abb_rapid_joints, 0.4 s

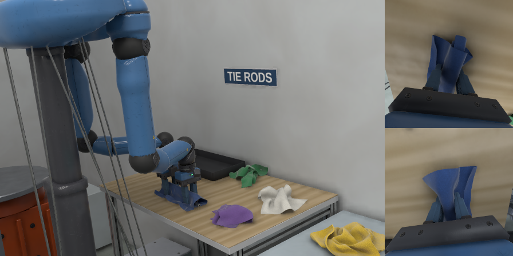R joints -29 -7 95 0 -89 -60, 352 -65 877, 0 -1 -100, -100 2 0, 28. L joints -28 -8 97 -1 -88 -63, 355 71 879, 2 0 -100, 100 -2 2, 36. Torso joints 845. Base. Camera -632 -1452 1544, 58 78 -22, 79 -61 -9
T_ROB_R: MoveAbsJ [-29.2,-6.6,95.3,-0.3,-88.9,-59.7], vmax, fine, tool0;
T_ROB_R: g_MoveTo 28.0;
T_ROB_L: MoveAbsJ [-28.1,-7.6,96.6,-0.5,-87.7,-63.1], vmax, fine, tool0;
T_ROB_L: g_MoveTo 36.4;
Set_torso [845.0];
Set_base [0.0,0.0,0.0];

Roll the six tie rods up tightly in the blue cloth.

T_ROB_R: MoveAbsJ [-29.1,-6.6,95.1,-0.3,-88.6,-59.8], vmax, fine, tool0;
T_ROB_R: g_MoveTo 24.0;
T_ROB_L: MoveAbsJ [-32.0,-8.8,97.3,-2.7,-84.0,-59.0], vmax, fine, tool0;
